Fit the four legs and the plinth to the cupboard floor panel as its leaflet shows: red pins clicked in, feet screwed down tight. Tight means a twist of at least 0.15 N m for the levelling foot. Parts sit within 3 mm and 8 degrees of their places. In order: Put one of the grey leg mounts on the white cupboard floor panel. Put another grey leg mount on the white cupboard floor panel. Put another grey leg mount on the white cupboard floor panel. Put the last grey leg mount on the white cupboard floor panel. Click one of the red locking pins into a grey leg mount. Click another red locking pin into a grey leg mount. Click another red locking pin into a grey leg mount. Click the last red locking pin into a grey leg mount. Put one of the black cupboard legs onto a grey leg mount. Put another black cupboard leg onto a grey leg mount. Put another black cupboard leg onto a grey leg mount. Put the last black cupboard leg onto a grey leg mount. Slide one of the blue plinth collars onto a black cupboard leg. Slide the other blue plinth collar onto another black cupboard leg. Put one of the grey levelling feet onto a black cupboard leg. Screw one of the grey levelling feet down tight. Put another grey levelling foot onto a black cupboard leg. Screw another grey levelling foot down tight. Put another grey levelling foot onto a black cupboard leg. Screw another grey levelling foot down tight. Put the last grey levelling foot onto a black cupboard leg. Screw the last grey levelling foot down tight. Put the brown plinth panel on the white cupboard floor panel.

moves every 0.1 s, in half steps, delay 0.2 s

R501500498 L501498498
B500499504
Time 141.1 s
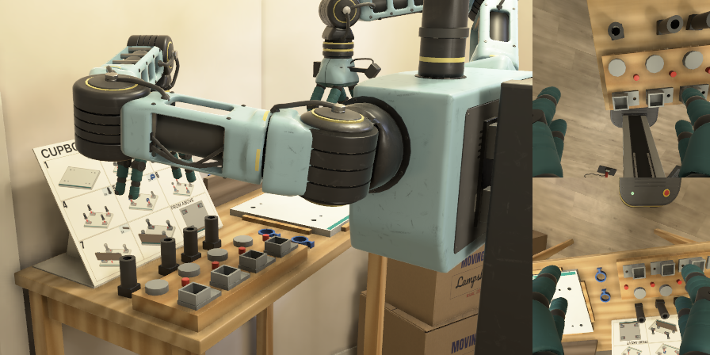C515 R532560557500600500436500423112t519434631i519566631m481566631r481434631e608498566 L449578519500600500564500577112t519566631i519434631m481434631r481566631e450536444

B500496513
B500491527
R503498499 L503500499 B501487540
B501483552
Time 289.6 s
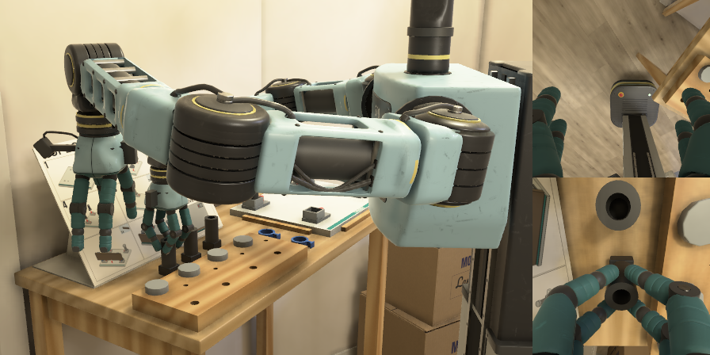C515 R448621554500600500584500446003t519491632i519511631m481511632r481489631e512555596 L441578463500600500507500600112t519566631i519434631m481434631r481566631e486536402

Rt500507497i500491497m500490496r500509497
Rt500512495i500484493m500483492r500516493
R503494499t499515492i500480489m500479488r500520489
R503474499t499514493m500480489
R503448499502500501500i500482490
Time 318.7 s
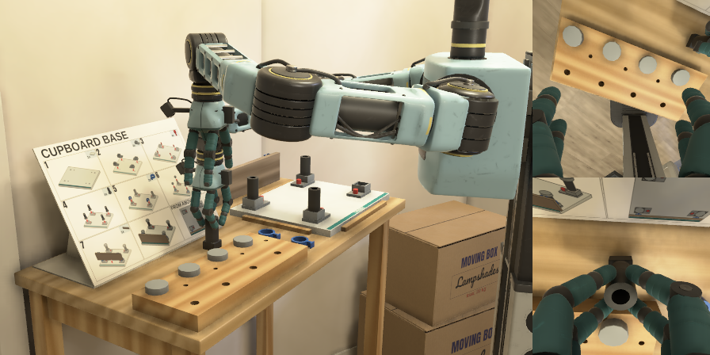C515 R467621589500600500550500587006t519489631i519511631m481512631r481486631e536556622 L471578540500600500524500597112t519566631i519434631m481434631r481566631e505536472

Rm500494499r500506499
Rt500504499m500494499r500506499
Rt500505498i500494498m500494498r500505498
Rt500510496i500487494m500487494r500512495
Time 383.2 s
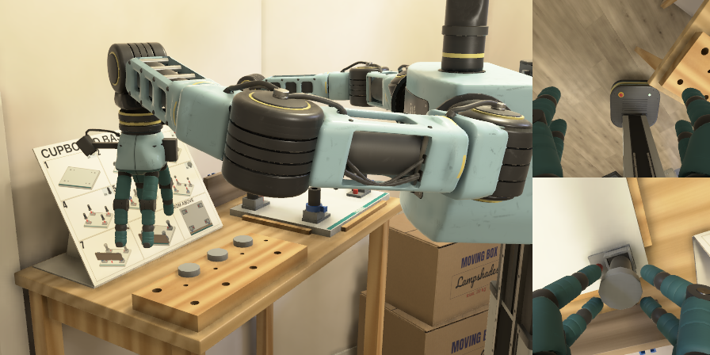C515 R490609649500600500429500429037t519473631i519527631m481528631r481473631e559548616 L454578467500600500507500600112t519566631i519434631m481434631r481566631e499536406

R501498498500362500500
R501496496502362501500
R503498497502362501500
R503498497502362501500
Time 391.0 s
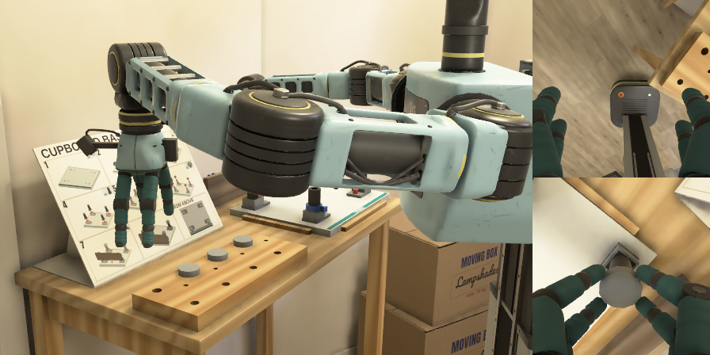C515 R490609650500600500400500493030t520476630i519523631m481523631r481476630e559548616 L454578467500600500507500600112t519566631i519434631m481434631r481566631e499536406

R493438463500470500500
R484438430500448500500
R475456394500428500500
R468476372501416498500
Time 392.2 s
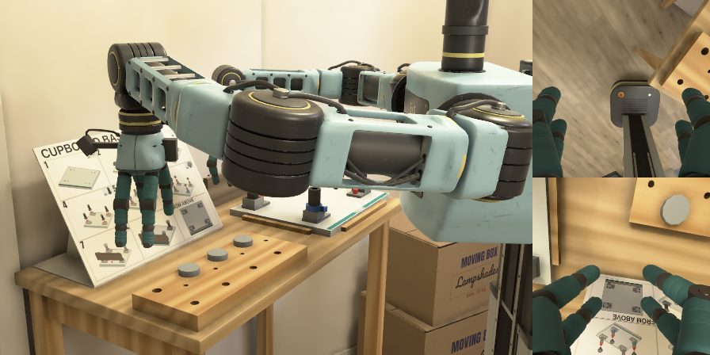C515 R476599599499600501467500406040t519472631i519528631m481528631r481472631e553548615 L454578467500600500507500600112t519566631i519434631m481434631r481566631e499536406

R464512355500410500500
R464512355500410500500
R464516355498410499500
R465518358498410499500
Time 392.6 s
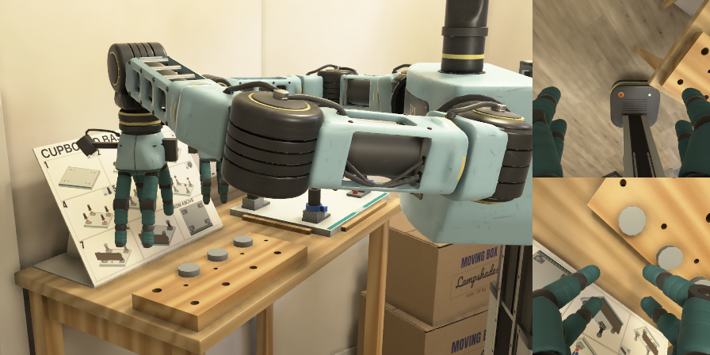C515 R469602574500600501522501403040t519472631i519528631m481528631r481472631e540550609 L454578467500600500507500600112t519566631i519434631m481434631r481566631e499536406

R467528363498414499500
R471538377499418502500
R476550403499428502500
R484560430499440502500
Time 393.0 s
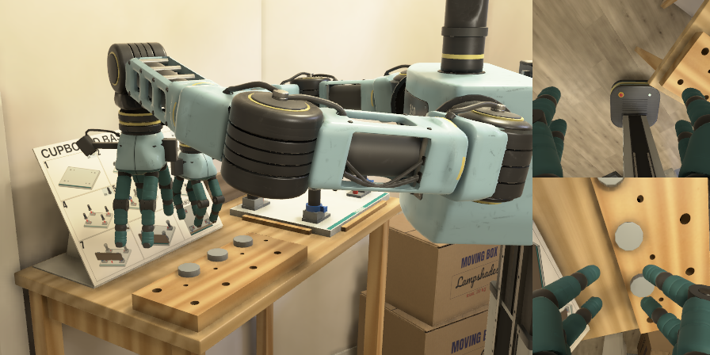C515 R463606549501600501570500428040t518472631i519528631m481528631r481472631e524553598 L454578467500600500507500600112t519566631i519434631m481434631r481566631e499536406

R492560460499458502500
R498554482499474502500
R501536496499488502500
hold
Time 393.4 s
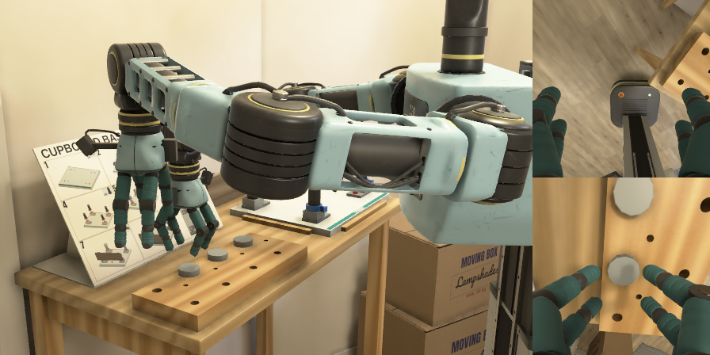C515 R459616537501600501590500457040t518472631i519528631m481528631r481472631e516557588 L454578466500600500507500600112t519566631i519434631m481434631r481566631e499536406

hold
hold
hold
hold
hold
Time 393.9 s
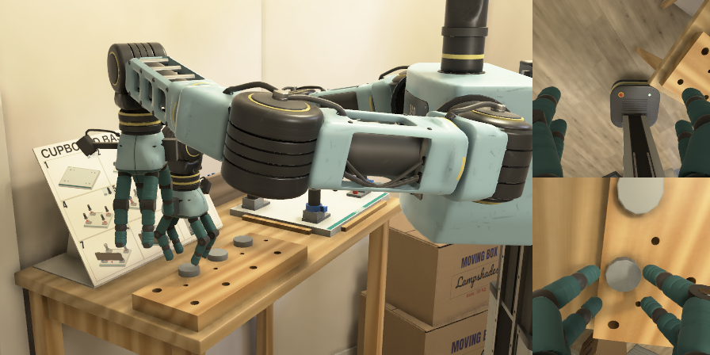C515 R459619537500600500592500460040t518472631i519528631m481528631r481472631e516558588 L454578466500600500507500600112t519566631i519434631m481434631r481566631e499536406

R501500503
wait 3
R504500500
R505504498
R507506498
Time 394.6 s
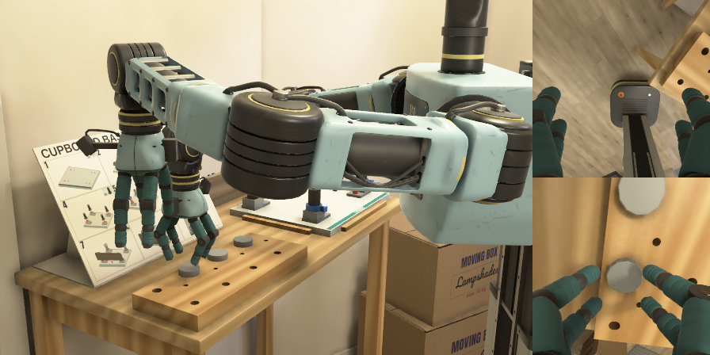C515 R459619537500600500591500460040t518472631i519528631m481528631r481472631e516558588 L454578466500600500507500600112t519566631i519434631m481434631r481566631e499536406

R505508498
R504508500498498499500
R505512498
R504518500
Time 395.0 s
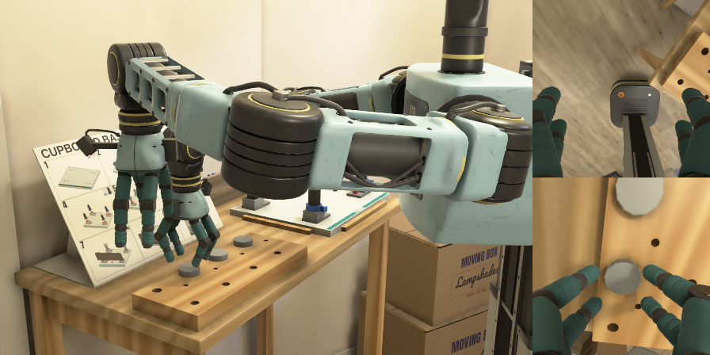C515 R460621537500600500591500460040t518472631i519528631m481528631r481472631e517559588 L454578466500600500507500600112t519566631i519434631m481434631r481566631e499536406

R504524500
R503524499
R503518499
R503510499
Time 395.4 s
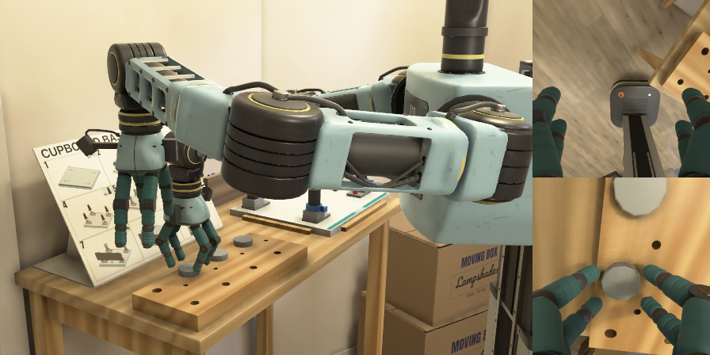C515 R460624537500600500592499460040t518472631i519528631m481528631r481472631e517560588 L454578466500600500507500600112t519566631i519434631m481434631r481566631e499536406

hold
hold
hold
Rt500506500i500495500m500495500r500506500
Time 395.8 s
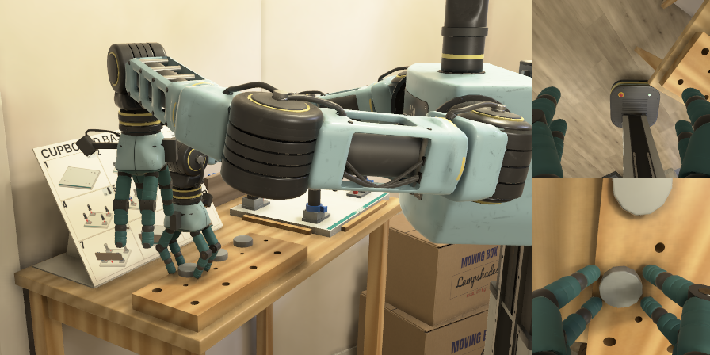C515 R460626537500600500592499460040t518472631i519528631m481528631r481472631e517561588 L454578466500600500507500600112t519566631i519434631m481434631r481566631e499536406

hold
Rm500495500
Rt500506500i500496500m500495500r500506500
Rt500506500i500496500m500495500r500506500
Rt500506500i500496500m500495500
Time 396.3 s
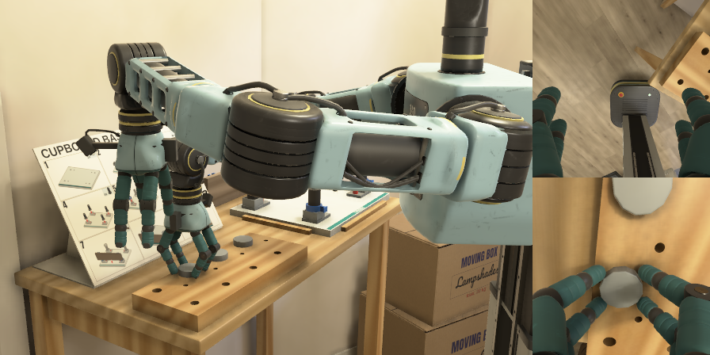C515 R460626537500600500592500460029t519478631i519524631m481524631r481477631e517561588 L454578466500600500507500600112t519566631i519434631m481434631r481566631e499536406

Rt500502499i500499500m500498499r500502499
Rt500506497i500491497m500491497r500509496
Rt500511495i500484494m500483494r500517493
Rt500514495i500480493m500479492r500520492
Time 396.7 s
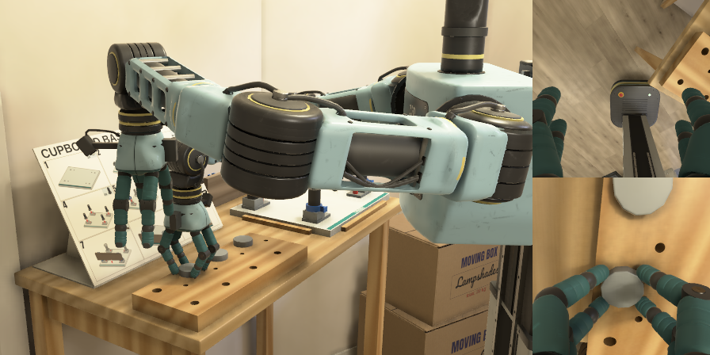C515 R460626537500600500592500460025t519481632i519523631m481522631r481480632e517561588 L454578466500600500507500600112t519566631i519434631m481434631r481566631e499536406

R503494499
R502472501t500512496
R505444504500496500500t499511496
R515414517500474500500
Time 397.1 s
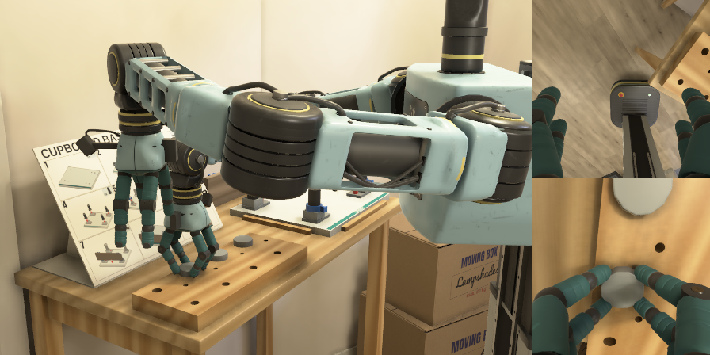C515 R460626537500600500592500460021t519483630i519520630m481520631r481482630e517561588 L454578466500600500507500600112t519566631i519434631m481434631r481566631e499536406

R528396532500446500500
R548396559500422500500
R567406582500408500500e562450571
R581424600500404500500e587460581
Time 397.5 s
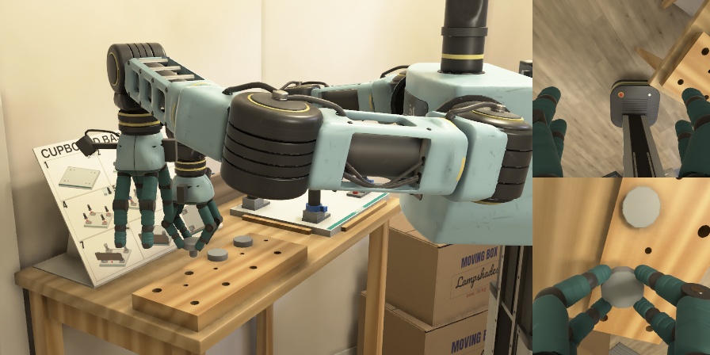C515 R463611540500600500598500479021t519483630i519520630m481520631r481483630e519556592 L454578466500600500507500600112t519566631i519434631m481434631r481566631e499536406

R590440612501402498500e601468578
R594454616503402499500e617478573
R596464619503402499500e624480561
R596470619501402498500
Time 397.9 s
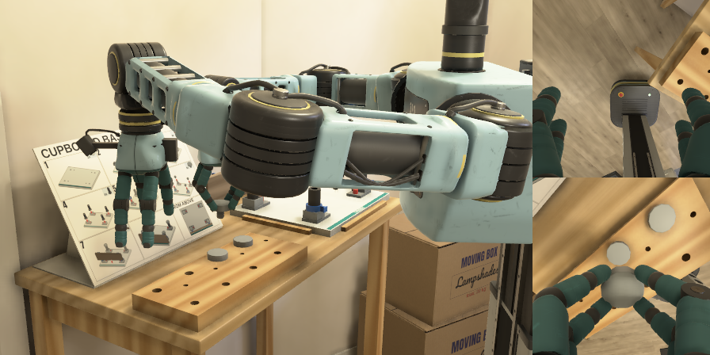C515 R477598558499600499593501536021t519483630i519520630m481520631r481483630e533549606 L454578467500600500507500600112t519566631i519434631m481434631r481566631e499535406

R596476619501402496500
R597476619501402496500
R597476619503402499500
R597476619501402498500
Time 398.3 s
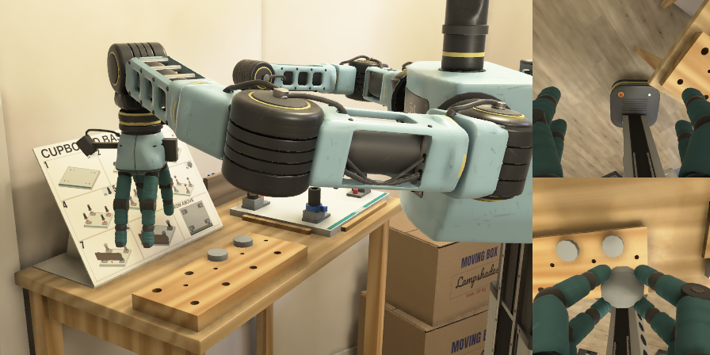C515 R493593579499600500557501582021t519483630i519520630m481520631r481483630e557545616 L454578467500600500507500600112t519566631i519434631m481434631r481566631e499535406

R597478619501402498500e627490487
R597482619503402499500i501482493m501481493r501517494
R596488619503402499500
R594500616503404499500
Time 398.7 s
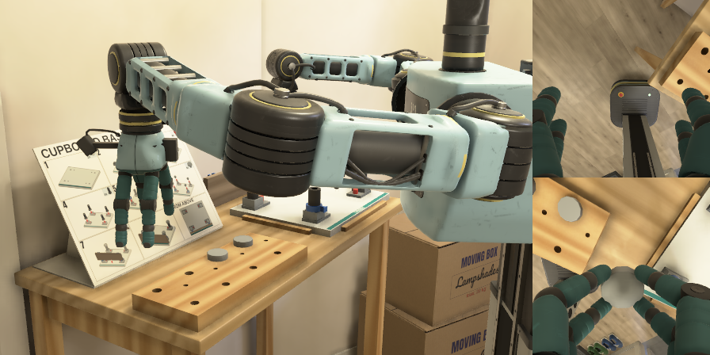C515 R510589600499600499501501600021t519483630i519520630m481520631r481483630e582542616 L454578467500600500507500600112t519566631i519434631m481434631r481566631e499536406

R590516610501406498500e577498468
R575540589501416498500e558500473
R554558566503428499500e533504483
R532564538503448499500
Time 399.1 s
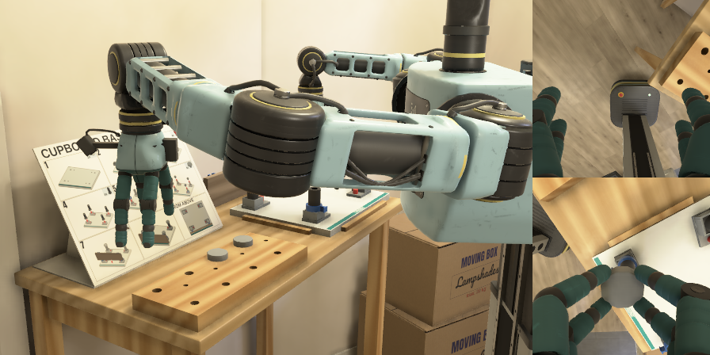C515 R526590620499600499446500584021t519483630i519520630m481520631r481482630e601541610 L454578467500600500507500600112t519566631i519434631m481434631r481566631e499536406

R517558517503468499500
R507536503
R503516499
Ri501481493m501481493r501517494
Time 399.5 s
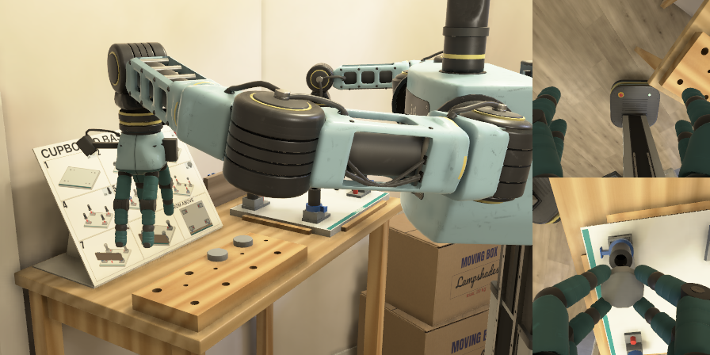C515 R531601627500600499423500564021t519483630i519520630m481520631r481482630e605541608 L454578467500600500507500600112t519566631i519434631m481434631r481566631e499536406

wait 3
Ri501481492m501481492r501517493
R501498496i501481492m501481492r501517493
Ri501481492m501481492r501517493
R501498496i501482493m501481493r501517493
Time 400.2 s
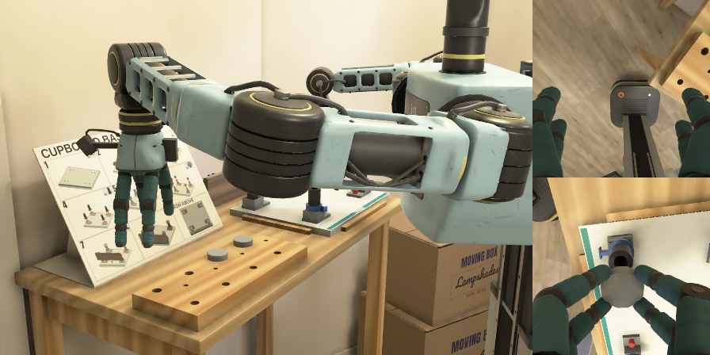C515 R531602627500600500423500563021t519483630i519520630m481520631r481482631e605541608 L454578467500600500507500600112t519566631i519434631m481434631r481566631e499536406

Ri501482493m501481493r501517493
Ri501482493m501481493r501517493
Ri501482493m501481493r501517493
R501498496i501482493m501481493r501517493
R498498493i502482493m502481493r502517494
R495498490i502482493m502481493r502517494
R494498487i502482493m502481493r502517494
R494500487i502482493m502481492r502517493
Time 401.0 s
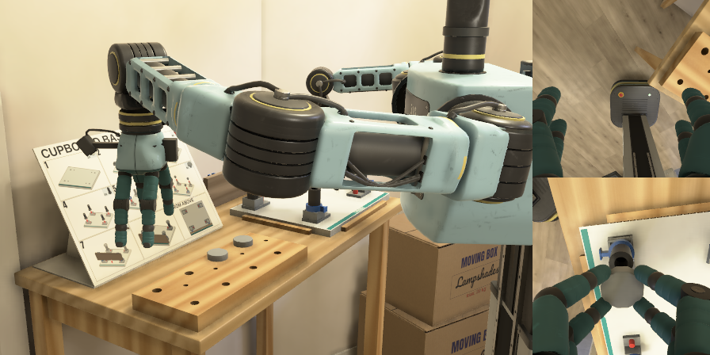C515 R531602627500600500423500563021t519483630i519520630m481520631r481482631e605541608 L454578467500600500507500600112t519566631i519434631m481434631r481566631e499536406

R496500488i502482493m502481492r502517493
R496502488i502482493m502481492r502517493
R497504490i502482493m502481493r502517493
R498504493i502482493m502481493r502517494
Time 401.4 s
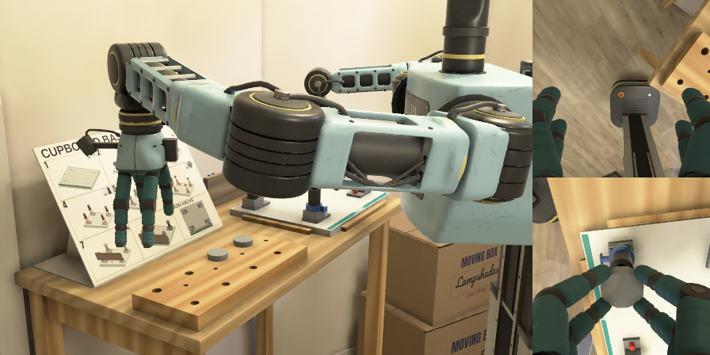C515 R529603625500600500423500563021t519483630i519520630m481520630r481482631e604541608 L454578467500600500507500600112t519566631i519434631m481434631r481566631e499536406

R500506496i502482493m502481493r502517494
R501508498i502482493m502481493r502517494
R503512499i502482493m502481492r502517493
R503512499i502482493m502481493r502517493
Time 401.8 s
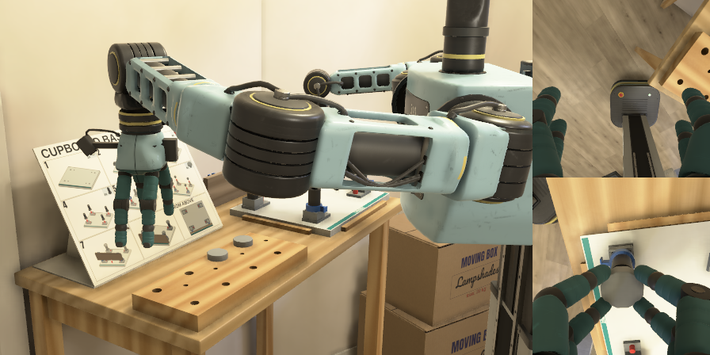C515 R529604624500600500423500563021t519483630i519520630m481520631r481482631e604541609 L454578467500600500507500600112t519566631i519434631m481434631r481566631e499536406

R503512497i502482493m502481493r502517493
R501510496i502482493m502481492r502517493
Ri502482492m502481492r502517493
R501502498i502482493m502481493r502517494
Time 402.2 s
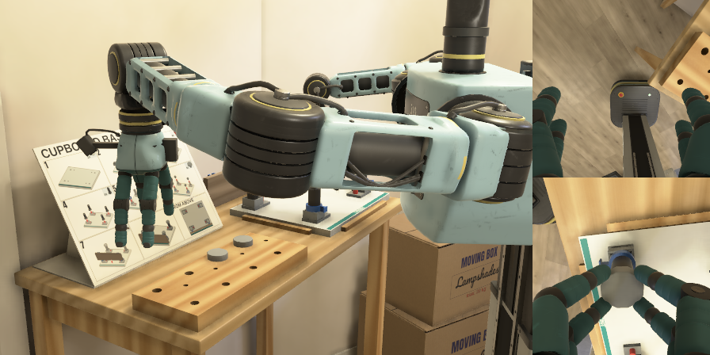C515 R529606624500600500423500563021t519483630i519520630m481520631r481482631e603541609 L454578467500600500507500600112t519566631i519434631m481434631r481566631e499536406

Ri502482493m502481493r502517494
Rt498511496i502482493m502481492r502517493
Ri502482493m502481492r502517493
R503500499500512500500i502482493m502481492r502517493
R503500499500552500500i502482493m502481492r502517493e502508501
R503500499500594500500i502482493m502481492r502517493
